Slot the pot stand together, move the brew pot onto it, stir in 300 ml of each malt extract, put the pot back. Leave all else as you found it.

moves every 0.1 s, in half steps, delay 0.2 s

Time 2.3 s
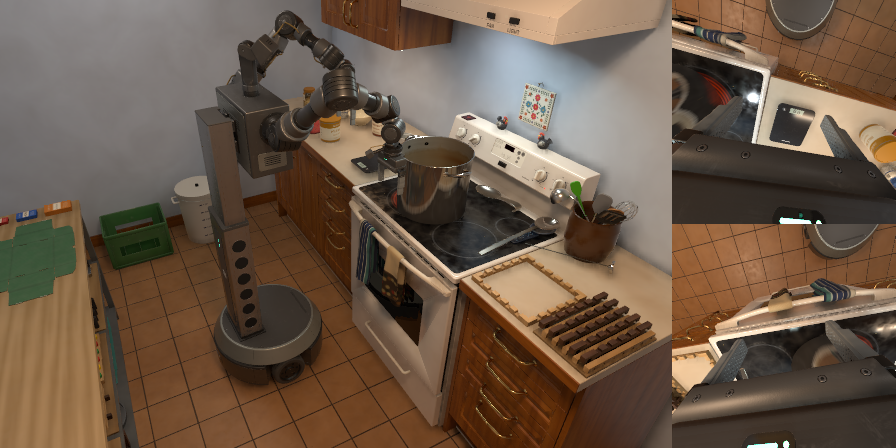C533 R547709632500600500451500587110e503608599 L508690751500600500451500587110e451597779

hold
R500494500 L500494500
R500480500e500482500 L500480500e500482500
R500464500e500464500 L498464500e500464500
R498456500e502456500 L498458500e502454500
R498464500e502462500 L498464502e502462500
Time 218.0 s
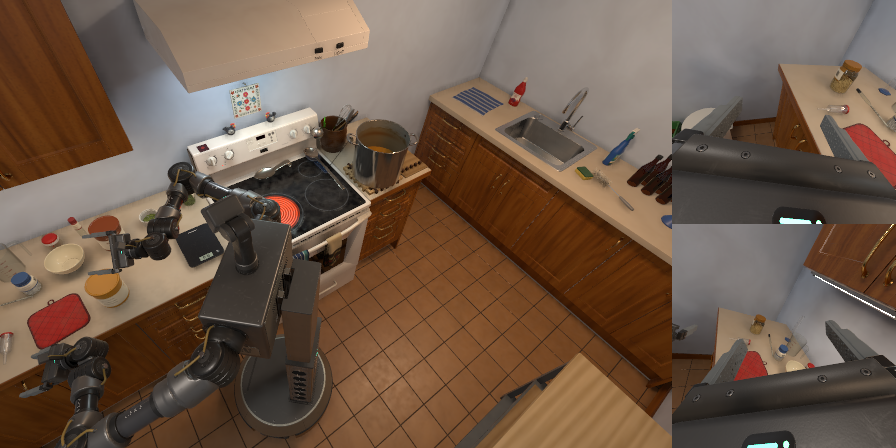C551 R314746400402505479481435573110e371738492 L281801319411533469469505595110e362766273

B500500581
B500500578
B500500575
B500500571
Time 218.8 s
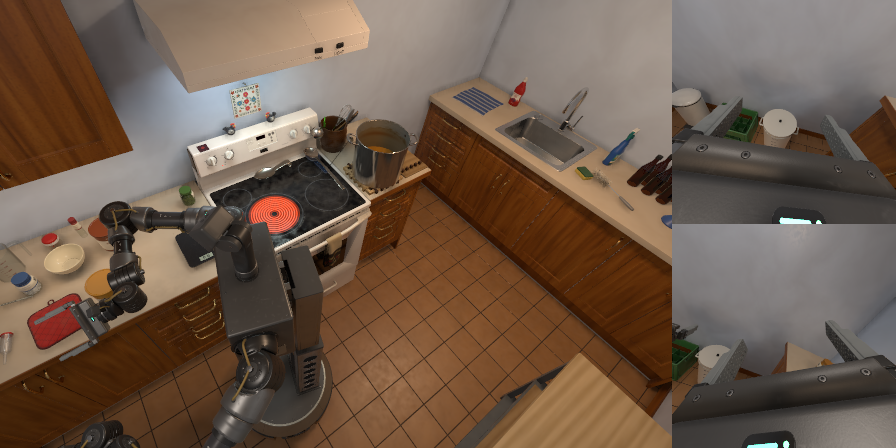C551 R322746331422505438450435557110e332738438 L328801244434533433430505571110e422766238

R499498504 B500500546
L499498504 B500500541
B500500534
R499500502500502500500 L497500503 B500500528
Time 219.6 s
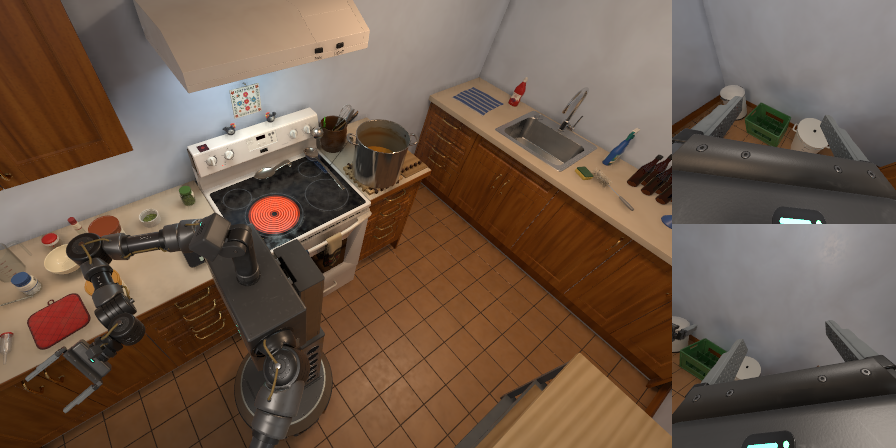C551 R337746300438506422438435545110e322738403 L363801217451533419416505553110e459766232

B493500500
L501498502 B487500499
B480500499
B473500500
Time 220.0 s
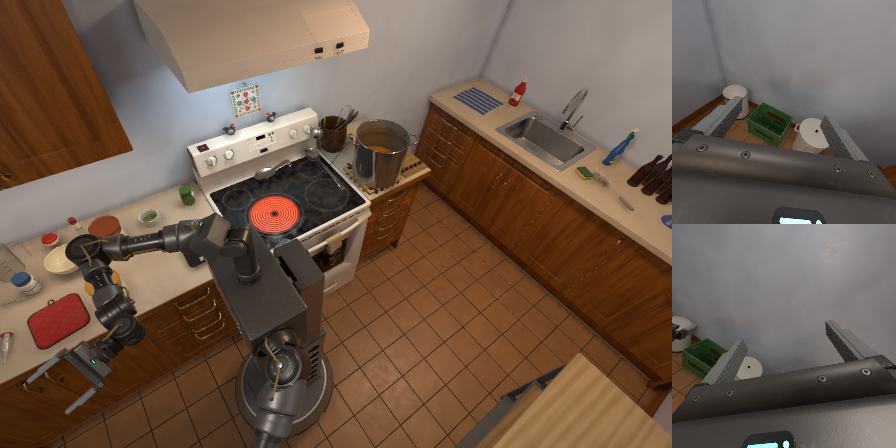C551 R338746300438506422438435544110e323738402 L365802217452533419415505553110e462766233

R505496504 B466500500
B460500500
B454500500
B449500501
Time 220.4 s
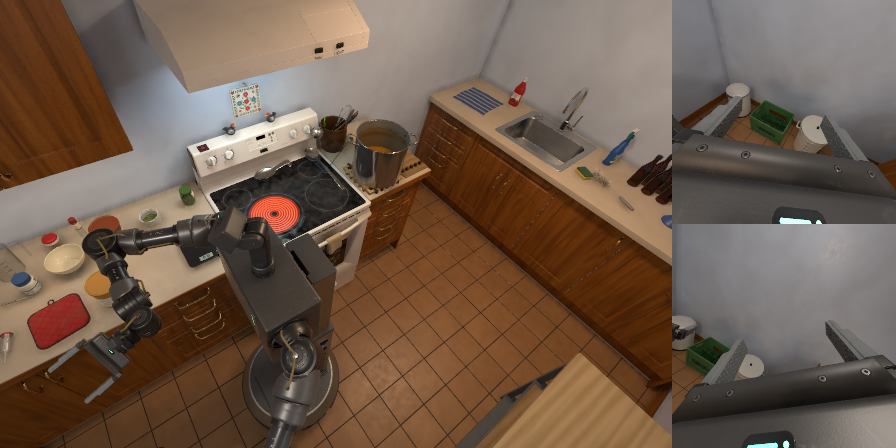C551 R347746306438506422438435544110e332738409 L373801223452533419415505553110e470766239

B445500501
B440500500
B437500500
B433500500
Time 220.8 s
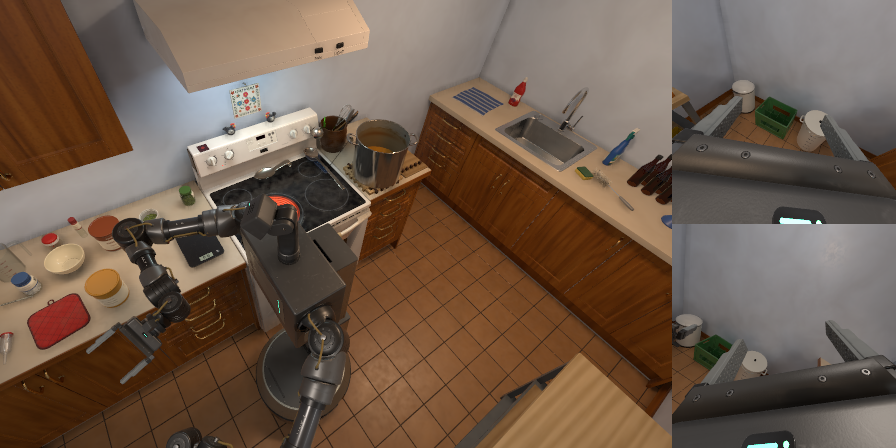C551 R367746320438506422438435544110e349738421 L394801237452533419415505553110e488766251

B431500500
B428500500
B427500500
B427500501
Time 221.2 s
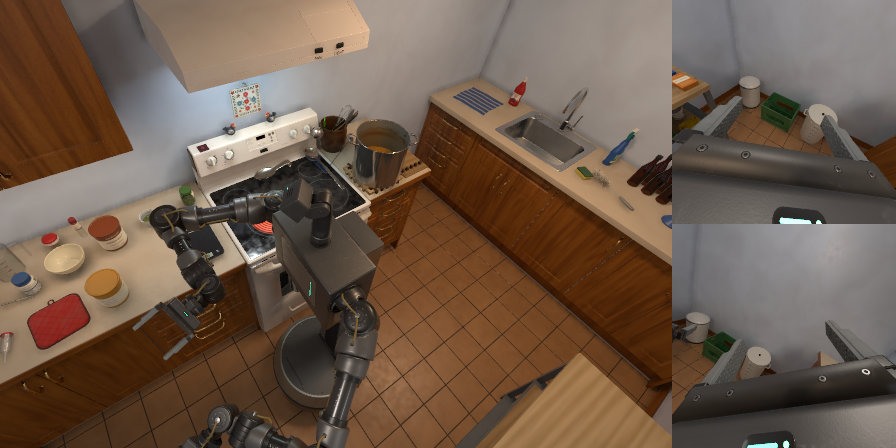C551 R391746336438506422438435544110e373738437 L418801253452533419415505553110e512766267

B426500501
B427500500
B427500500
B430500500
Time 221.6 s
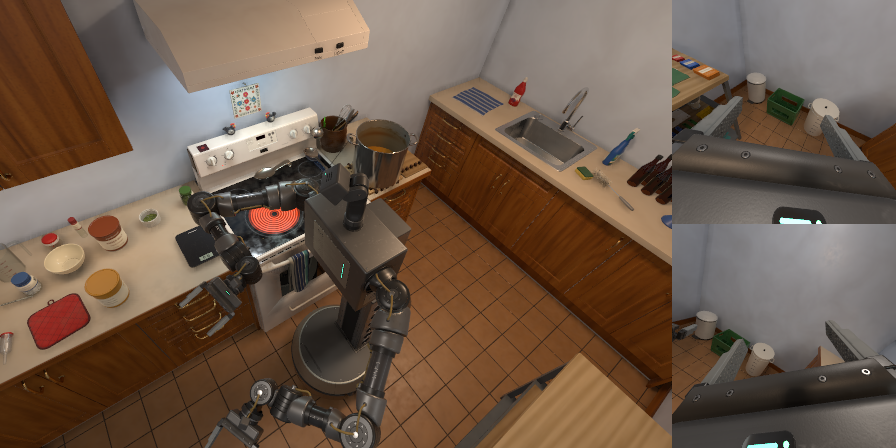C551 R415746352438505421438435544110e399738454 L441801269452533419415505553110e538766285

B433500500
B435500500
B440500500
B443500500
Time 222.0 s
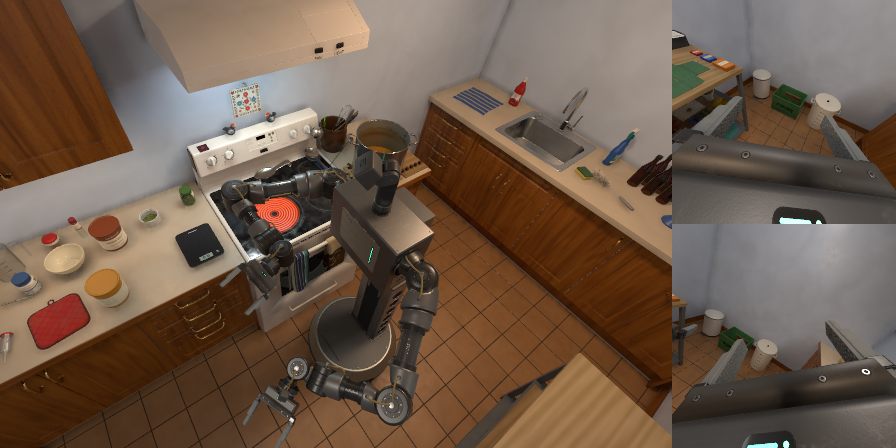C551 R443746372438505422438435544110e424738472 L469801289452533419415505553110e563766303

B447500500
B453500501
B459500501
B465500500
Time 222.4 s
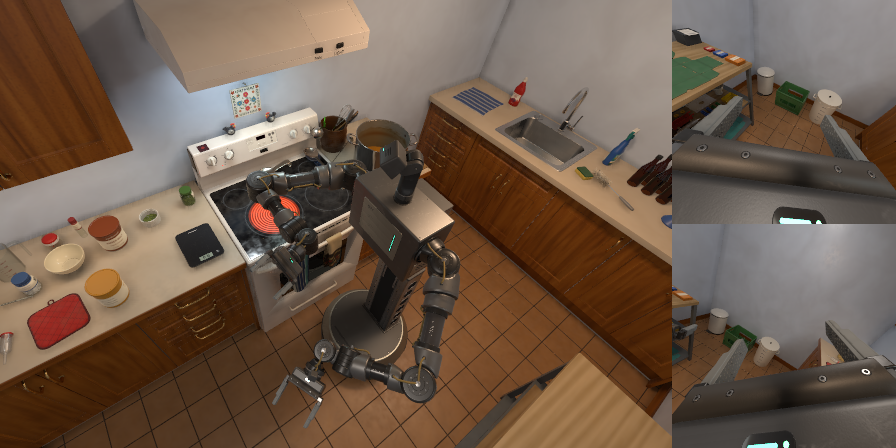C551 R463746385438505421438435544110e444738486 L489801302452533419415505553110e583766317

B471500500
B477500500
B484500500
B491500500
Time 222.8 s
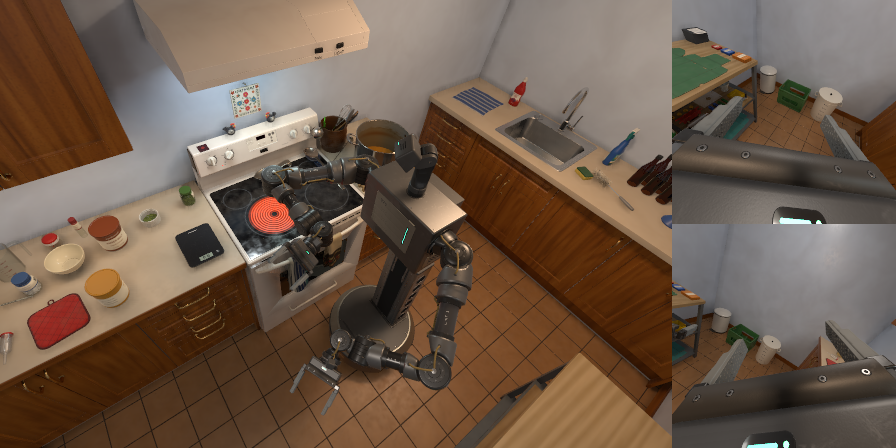C551 R475746393438505421438435544110e457738495 L501801310452533419415505552110e597766326

B497500499
B500500496
B501500490
B500500484
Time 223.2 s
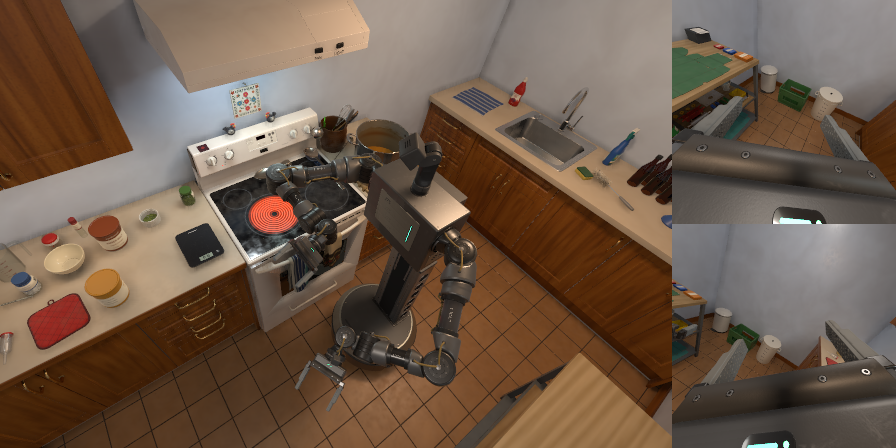C551 R477746395438505422438435544110e461738497 L504801312452533419415505553110e600766328

B500500478
L501496504 B500500473
R499500504 L499498504 B500500467
B500500462
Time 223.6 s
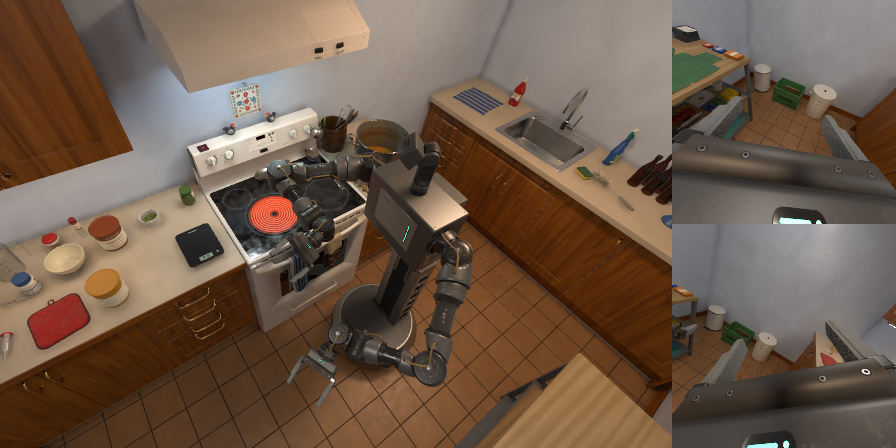C551 R473746402434505425441435547110e462738503 L495801317448533422418505557110e594766328

R498500501 B500500457
B500500452
L499498502 B500500447
B500500443
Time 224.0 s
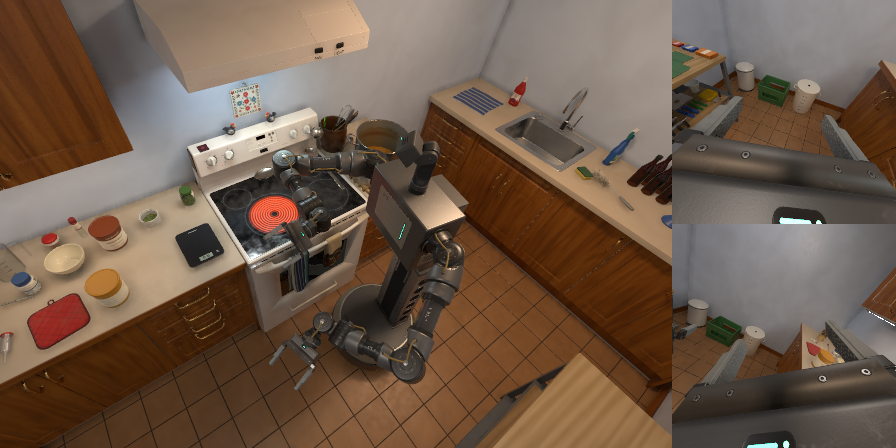C551 R464746418426506433446435554110e465738519 L476801331439533428425505566110e577766331

B500500438
R499500502 L499500502 B500500434
B500500431
B500500428
